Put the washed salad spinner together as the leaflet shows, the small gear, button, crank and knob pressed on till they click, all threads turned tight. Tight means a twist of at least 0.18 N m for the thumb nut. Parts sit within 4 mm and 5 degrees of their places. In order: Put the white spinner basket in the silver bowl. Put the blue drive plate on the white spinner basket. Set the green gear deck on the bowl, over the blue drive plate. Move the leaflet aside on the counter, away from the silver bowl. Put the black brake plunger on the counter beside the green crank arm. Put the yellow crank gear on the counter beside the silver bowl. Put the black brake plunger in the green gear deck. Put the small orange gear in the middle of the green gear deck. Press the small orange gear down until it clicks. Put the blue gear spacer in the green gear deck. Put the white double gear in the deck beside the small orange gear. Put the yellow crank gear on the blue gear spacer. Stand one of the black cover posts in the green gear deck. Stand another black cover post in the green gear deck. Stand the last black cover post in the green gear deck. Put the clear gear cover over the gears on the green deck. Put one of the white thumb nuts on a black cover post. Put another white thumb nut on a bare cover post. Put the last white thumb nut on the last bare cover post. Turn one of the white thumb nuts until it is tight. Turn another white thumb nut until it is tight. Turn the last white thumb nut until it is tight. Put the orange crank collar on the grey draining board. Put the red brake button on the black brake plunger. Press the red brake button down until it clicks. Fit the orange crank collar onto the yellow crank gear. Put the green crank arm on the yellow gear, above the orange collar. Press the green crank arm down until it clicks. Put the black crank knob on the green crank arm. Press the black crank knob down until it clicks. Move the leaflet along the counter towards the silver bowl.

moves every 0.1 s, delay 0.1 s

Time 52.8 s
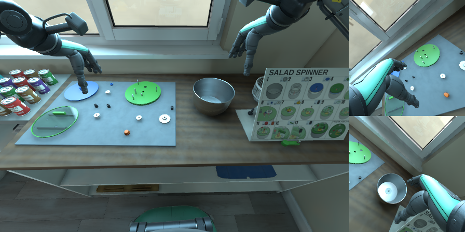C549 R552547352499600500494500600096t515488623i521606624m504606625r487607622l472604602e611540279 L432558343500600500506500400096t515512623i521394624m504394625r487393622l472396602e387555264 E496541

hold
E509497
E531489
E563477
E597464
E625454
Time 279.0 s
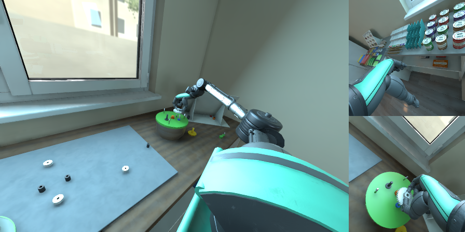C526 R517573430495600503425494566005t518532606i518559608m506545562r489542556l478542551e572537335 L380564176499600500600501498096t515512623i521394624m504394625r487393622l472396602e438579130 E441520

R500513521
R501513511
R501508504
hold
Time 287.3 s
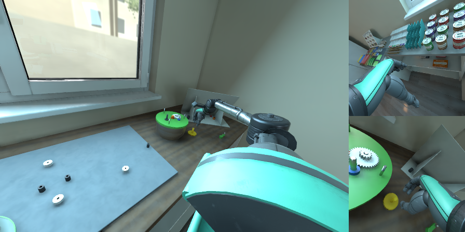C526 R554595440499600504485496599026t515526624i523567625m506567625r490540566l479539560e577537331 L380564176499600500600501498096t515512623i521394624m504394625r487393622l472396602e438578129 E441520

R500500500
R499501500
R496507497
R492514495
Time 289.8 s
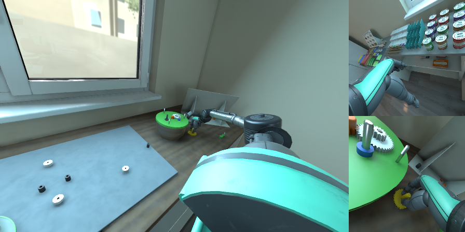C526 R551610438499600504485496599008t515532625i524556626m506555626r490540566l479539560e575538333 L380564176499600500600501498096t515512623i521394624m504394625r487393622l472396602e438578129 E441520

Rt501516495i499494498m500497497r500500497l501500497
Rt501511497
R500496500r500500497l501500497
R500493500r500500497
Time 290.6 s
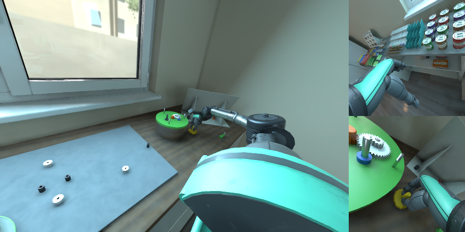C526 R551605438499600504485496599005t516536624i524555626m506555625r490540560l479539554e576538332 L380564176499600500600501498096t515512623i521394624m504394625r487393622l472396602e438578129 E441520

R500489500i498493497r500501497l500501498e503503498
Rt501511496
Rr500501498l500501499
Rt501512496l500501499
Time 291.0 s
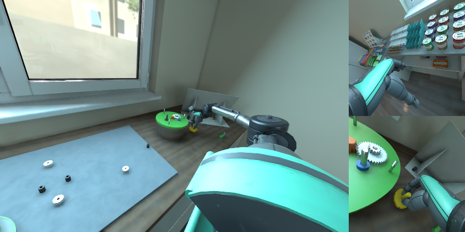C526 R551601438499600504485495599004t515536624i524555625m506555625r490541557l478540552e577539331 L379564176499600500600501498096t515512623i521394624m504394625r487393622l472396602e438578129 E441520

Rr500501499
Rr500502499l500501499
R500495500t501513496m500495497
R500487500i498492497
R499477499
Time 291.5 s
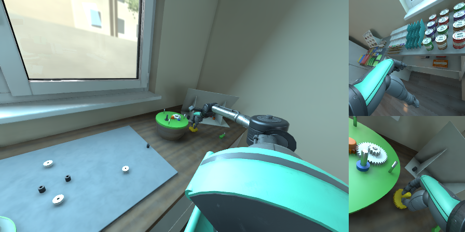C526 R551600438499600504485496599004t515536624i524555625m506555625r490543556l478542551e577538331 L379564176499600500600501498096t515512623i521394624m504394625r487393622l472396602e438579129 E441520

R498468498
R496459498501500500500
R494451497
R488448495502500500500
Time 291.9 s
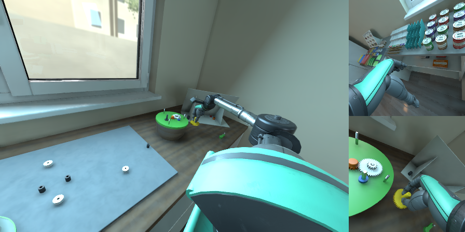C526 R549586438499600505485494599004t515536624i524555625m506555624r490543556l478542551e579537330 L379564176499600500600501498096t515512623i521394624m504394625r487393622l472396602e438578129 E441520

R483448493
R475455491502500500500
R467464488
R462476485501500500500
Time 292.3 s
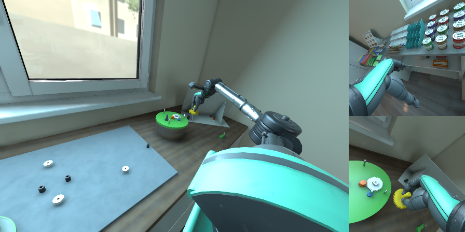C526 R541566435499600508485492598004t515536624i524555625m506555624r490543556l478542551e579536329 L379564176499600500600501498096t515512623i521394624m504394625r487393622l472396602e438579129 E441520

R459486484501500500500
R462498485
R469508488501499500500
R480514492
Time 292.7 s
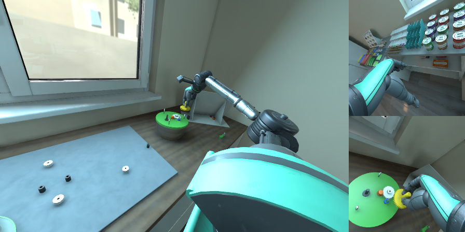C526 R526562428499600510485490598004t515536624i524555625m506555624r490543556l478542551e578535331 L379564176499600500600501498096t515512623i521394624m504394625r487393622l472396602e438578129 E441520

R490516496500500500500t500513495m500495498
R496513498
hold
hold
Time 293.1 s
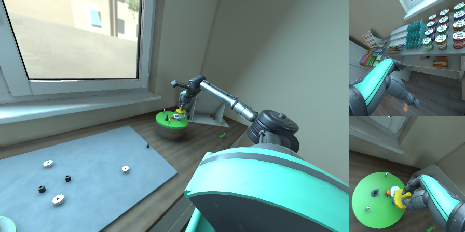C526 R521568427499599510485490598004t515536624i524555625m506555625r490543556l478542551e578535330 L379564176499600500600501498096t515512623i521394624m504394625r487393622l472396602e438578129 E441520

hold
R500503500501500499500e501504499
R500506499501500498500
R499507499501500498500
R499506499501500498500
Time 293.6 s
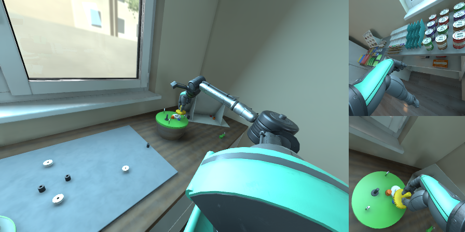C526 R522568426500599511485489598004t515536624i524555625m506555625r490543556l478542551e578535330 L380564176499600500600501498096t515512623i521394624m504394625r487393622l472396602e438578129 E441520

R500506499
R501504500
R501503501
R500503501
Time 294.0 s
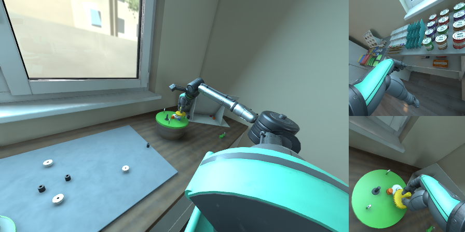C526 R522571426502599512484489598004t515536624i524555625m506555625r490543556l478542551e578535330 L380563176499600500600501498096t515512623i521394624m504394625r487393622l472396602e438578129 E441520

R500503500
R500503500
hold
hold
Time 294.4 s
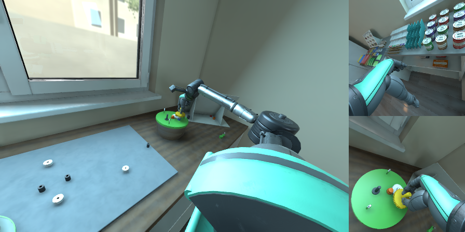C526 R522572426502599512484489598004t515536624i524555625m506555625r490543556l478542551e579535330 L380563176499600500600501498096t515512623i521394624m504394625r487393622l472396602e438578129 E441520

hold
R500503499
R500507499
R500511500
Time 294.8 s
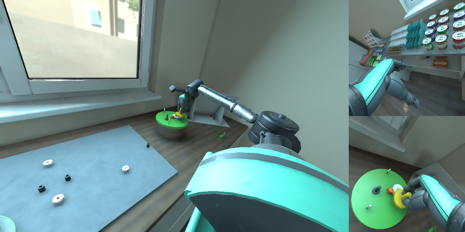C526 R521573426502599512484489598004t515536624i524555625m506555625r490543556l478542551e579535330 L380563176499600500600501498096t515512623i521394624m504394625r487393622l472396602e438578129 E441520

R501512500
R501510500
R500507499t500509497i499494497m500496498
R500503500t500503499i500498499m500499499
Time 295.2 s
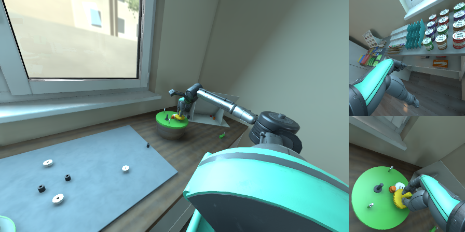C526 R522577426502599512484489598004t515536624i524555625m506555625r490543556l478542551e579535330 L380563176499600500600501498096t515512623i521394624m504394625r487393622l472396602e438578129 E441520

R500501500t500499500i500501500m500501500
Rt500499500m500501500
Rt500498500i499502500m500502500
Rt500498500i500502500m500502500
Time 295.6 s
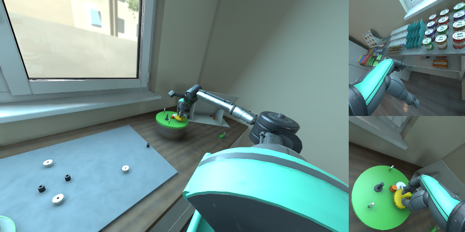C526 R522579426502599512484489598007t515535624i524557626m506557625r490543556l478542551e579535330 L380563176499600500600501498096t515512623i521394624m504394625r487393622l472396602e438578129 E441520

Rt500494500i500508500m500507500r500499501l500499501
Rt500494500i500508500m500508500r500499502
Rt500496500m500506500r500498506l500499504
Ri500502500r500499504l501497505
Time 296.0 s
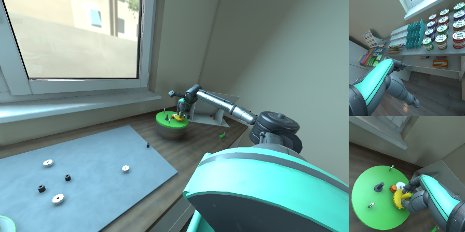C526 R522579426502599512484489598018t515530624i524563625m506563625r490542557l478541551e579535330 L380563176499600500600501498096t515512623i521394624m504394625r487393622l472396602e438578129 E441520

Rr500498507l501499506
Rl501500503
Rr500499504l500501503
Rl500500502
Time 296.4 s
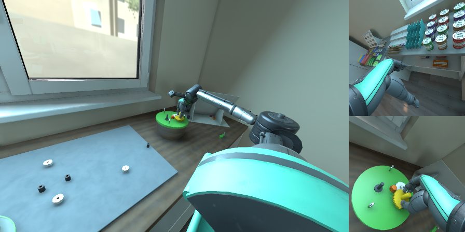C526 R522578426502599512484489598022t515528624i524565625m506565625r490540564l479539557e579535330 L380563176499600500600501498096t515512623i521394624m504394625r487393622l472396602e438578129 E441520

Rr500500501
R500498500t500497500i500503500m500503500
R500491500
R500483500
R500475499
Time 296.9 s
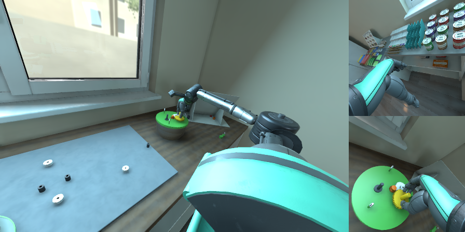C526 R522577426502599512484489598026t515526624i524567625m506567625r490540566l478539559e579535330 L380563176499600500600501498096t515512623i521394624m504394625r487393622l472396602e438578129 E441520

R498470497
R492473492
R485480486499500500500
R477490478
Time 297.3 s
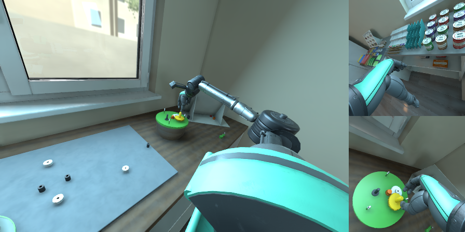C526 R520566425502599512485489598028t515525624i524568625m506568625r490540566l478539559e578535330 L380563176499600500600501498096t515512623i521394624m504394625r487393622l472396602e438578129 E441520

R472499471499500500500
R467507466498500500500
R464512464498500501500
R463517463497500501500
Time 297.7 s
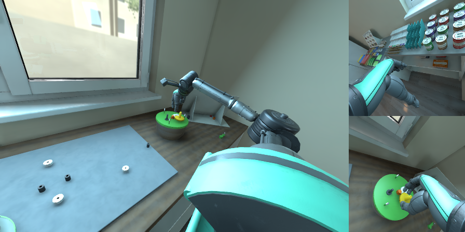C526 R509565414502599511485490598028t515525624i524568625m506568625r490540566l478539559e578535330 L380563176499600500600501498096t515512623i521394624m504394625r487393622l472396602e438578129 E441520

R465521464497500501500
R466525466
R468530468498500501500
R473535472497500501500
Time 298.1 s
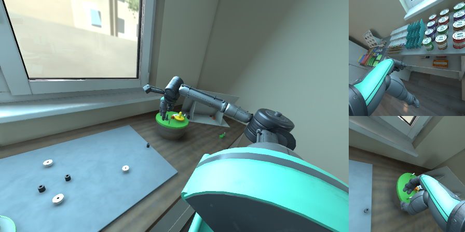C526 R495573399500600508485492599028t515525624i524568625m506568625r490540566l478539559e576535332 L380563176499600500600501498096t515512623i521394624m504394625r487393622l472396602e438578129 E441520

R478537477
R485537484
R491533490
R496527495499499500500
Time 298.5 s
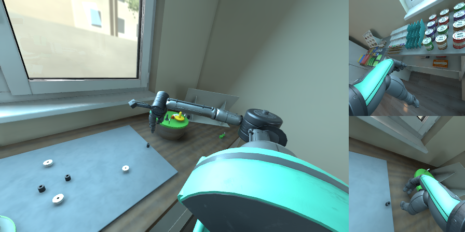C526 R485588389500600505485495599028t515525624i524568625m506568625r490540566l478539559e571536335 L380563176499600500600501498096t515512623i521394624m504394625r487393622l472396602e438578129 E441520

R498520498
R500511500
hold
hold
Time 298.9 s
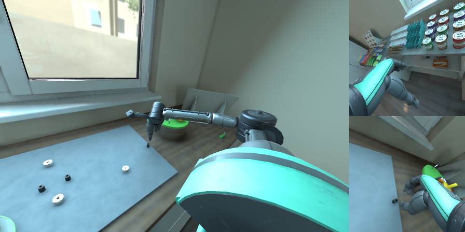C526 R484597387500600504484496599028t515525624i524568625m506568625r490540566l478539559e570537336 L380563176499600500600501498096t515512623i521394624m504394625r487393622l472396602e438578129 E441520

hold
R499506498
R497514496
R497522495
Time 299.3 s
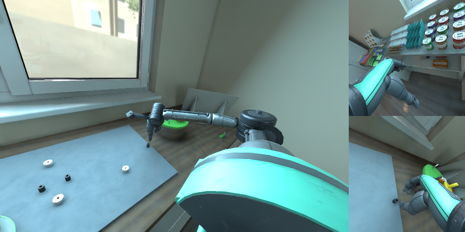C526 R484599387500600504484496599028t515525624i524568625m506568625r490540566l478539559e570537336 L380563176499600500600501498096t515512623i521394624m504394625r487393622l472396602e438578129 E441520

R498525496
R499523498
R499519499
R500513500
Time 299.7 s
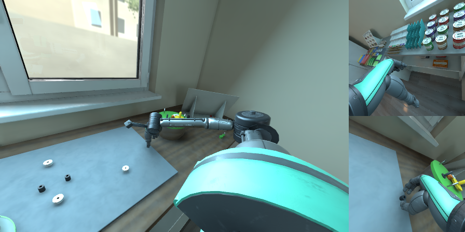C526 R483609386500600504484496599028t515525624i524568625m506568625r490540566l478539559e568539337 L380563176499600500600501498096t515512623i521394624m504394625r487393622l472396602e438578129 E441520

R500508500
hold
hold
Rt501500501
hold
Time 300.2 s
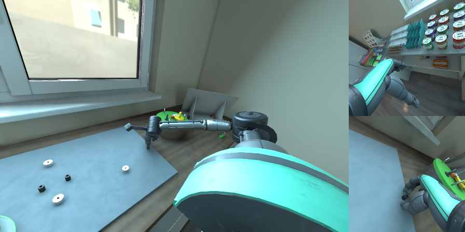C526 R483611386500600504484496599028t515526624i524568625m506568625r490540566l478539559e567540338 L380563176499600500600501498096t515512623i521394624m504394625r487393622l472396602e438578129 E441520

hold
R501499500
R501498500t501503500i500497500m500498500
R501497500t500505500i500495500m500495500
Ri500495500
Rt500505500i500494500m500495500
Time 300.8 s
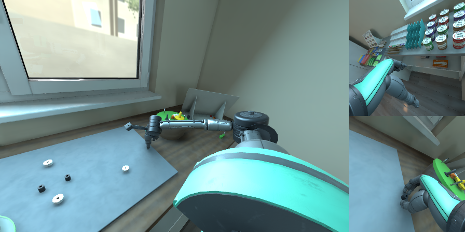C526 R483611386500600504484496599021t515529624i524565626m506565625r490540566l478539559e568539337 L380563176499600500600501498096t515512623i521394624m504394625r487393622l472396602e438578129 E441520

Rt500504500i500494500m500495500
R500500501t500504500i500494500m500495500
Rt500504500i500494500m500495500
Rt499500500i500494500m500495500
